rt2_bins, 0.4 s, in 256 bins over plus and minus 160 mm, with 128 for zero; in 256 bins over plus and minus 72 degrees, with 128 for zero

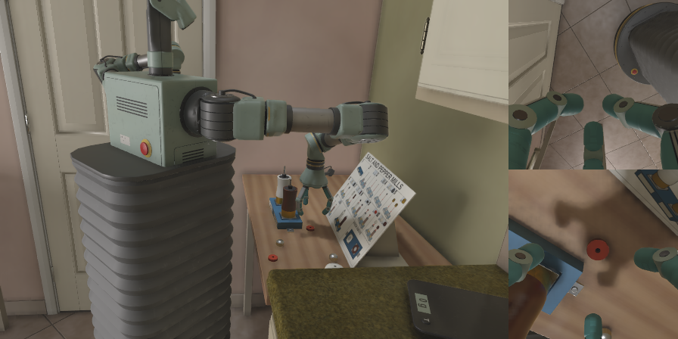R 450 -237 81, 0 1 -100, -61 -79 0, 85, tips 0 -56 147, 42 24 147, -41 24 146. L 298 330 327, 0 0 -100, 4 -100 0, 21, tips 0 18 146, 16 -9 146, -16 -9 146. Base. Camera -535 -835 605, 71 62 -33, 67 -74 4

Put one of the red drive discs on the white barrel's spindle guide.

0 128 127 101 128 128 128 165 128 139 123 118 122 117 138 122 118 128 128 128 128 128 128 218 128 128 128 128 128 128 128 128 128 128 128 128
